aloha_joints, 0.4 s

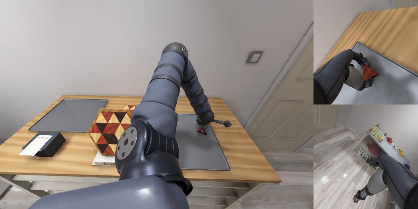R joints 97 38 -56 89 -114 103 -139, 598 -216 414, 0 0 -100, 100 0 0, 96, tips 15 -12 123, 21 106 124, 4 106 125, -13 107 122, -28 104 102. L joints -46 122 -5 110 40 -44 130, 441 520 23, 0 0 -100, -59 -81 0, 39, tips 15 -20 124, 24 -73 125, 6 -75 125, -10 -41 65, -22 -39 59. Torso joints 712. Base. Head 80 37. Camera 66 86 597, 14 78 -61, 98 -18 0
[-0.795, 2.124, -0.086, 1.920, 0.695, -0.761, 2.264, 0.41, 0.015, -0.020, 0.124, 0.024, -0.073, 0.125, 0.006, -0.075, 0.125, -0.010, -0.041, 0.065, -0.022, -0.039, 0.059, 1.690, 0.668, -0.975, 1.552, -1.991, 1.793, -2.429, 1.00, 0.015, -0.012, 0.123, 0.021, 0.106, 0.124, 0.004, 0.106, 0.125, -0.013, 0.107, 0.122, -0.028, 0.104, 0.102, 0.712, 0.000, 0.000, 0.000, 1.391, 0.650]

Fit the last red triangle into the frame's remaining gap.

[-0.550, 2.213, -0.255, 2.018, 0.855, -0.778, 2.248, 0.22, 0.016, -0.031, 0.122, 0.023, -0.067, 0.124, 0.006, -0.069, 0.124, -0.010, -0.040, 0.061, -0.020, -0.040, 0.055, 1.689, 0.670, -0.974, 1.555, -1.991, 1.792, -2.428, 1.00, 0.015, -0.012, 0.123, 0.021, 0.106, 0.124, 0.004, 0.106, 0.125, -0.013, 0.107, 0.122, -0.028, 0.104, 0.102, 0.712, 0.000, 0.000, 0.000, 1.390, 0.649]
